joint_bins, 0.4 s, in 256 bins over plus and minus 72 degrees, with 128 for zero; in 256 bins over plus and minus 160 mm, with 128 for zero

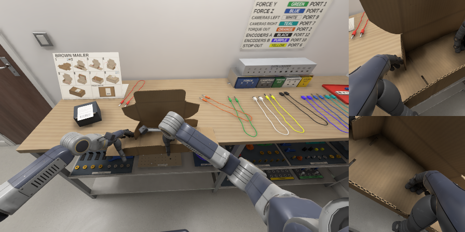R joints 10 46 -59 89 20 -97 53, 489 -11 906, -21 1 -98, 98 -2 -21, 74, tips 15 1 124, 21 90 126, 4 91 125, -12 93 121, -28 94 108. L joints 69 62 -96 98 70 -45 28, 500 172 909, -8 -44 -89, -99 15 1, 96, tips 15 23 117, 20 -116 119, 4 -115 121, -13 -116 117, -28 -105 102. Torso joints 606. Base. Head -5 44. Camera 112 -6 1471, 72 -6 -69, -9 -100 0

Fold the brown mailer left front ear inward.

128 128 128 128 128 128 128 216 128 128 128 128 130 128 128 128 128 128 128 128 128 128 128 124 127 128 131 109 127 152 255 128 124 131 128 132 130 128 134 130 128 134 129 128 130 129 128 128 128 128 128 128
